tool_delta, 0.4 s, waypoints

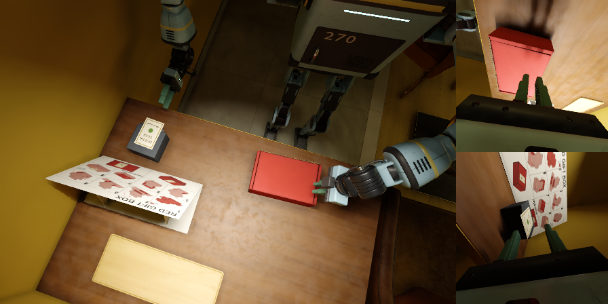R -244 962 487, -33 15 -93, -5 -99 -14, 50. L 301 912 149, -33 94 7, -24 -1 -97, 14. Base. Camera 1074, 0 96 29, 100 0 0

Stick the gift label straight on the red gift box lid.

R489470541496499500500 L501500501500498500500 B500500500
